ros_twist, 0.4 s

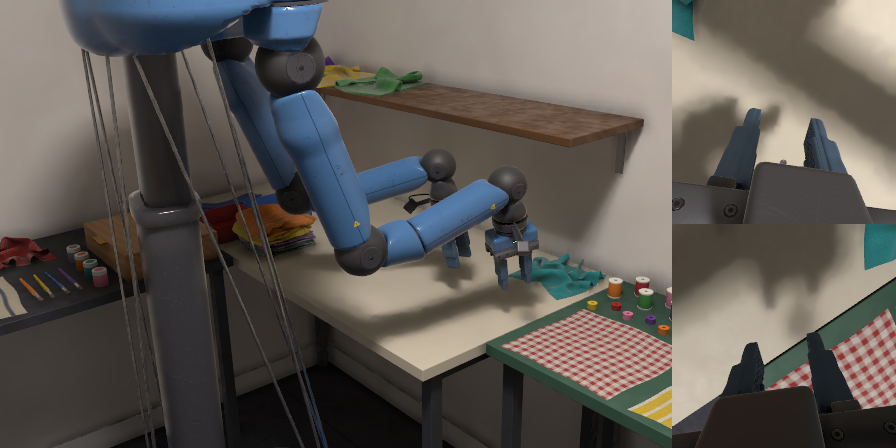R 544 -184 91, 19 12 -97, 98 -14 17, 40. L 503 -28 90, 22 -2 -98, -84 -51 -18, 41. Base. Camera -301 -1428 766, 32 88 -34, 93 -36 -5

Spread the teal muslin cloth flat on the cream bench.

right_twist: {linear: {x: -0.001, y: -0.001, z: -0.059}, angular: {x: 0.00, y: 0.00, z: 0.00}}
right_gripper: {position: 0.040}
left_twist: {linear: {x: 0.001, y: 0.000, z: -0.058}, angular: {x: 0.00, y: 0.00, z: 0.00}}
left_gripper: {position: 0.041}
cmd_vel: {linear: {x: 0.000, y: 0.000}, angular: {z: 0.000}}
